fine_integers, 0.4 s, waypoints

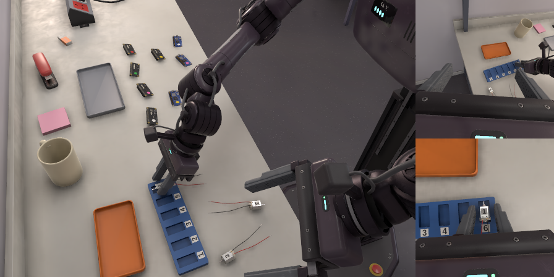R 616 -26 26, 51 2 -86, 5 -100 0, 32. L 534 275 311, 67 -36 -65, -38 -92 12, 110. Camera 658 457 736, -21 -62 -76, -95 32 -1
61591,-2554,2632,-30168,-714,-8374,3156,53393,27541,31097,25908,-4395,11487,11000

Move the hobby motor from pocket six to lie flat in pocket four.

61573,-2519,2643,-30177,-673,-8370,1255,53395,27532,31103,25908,-4401,11506,11000
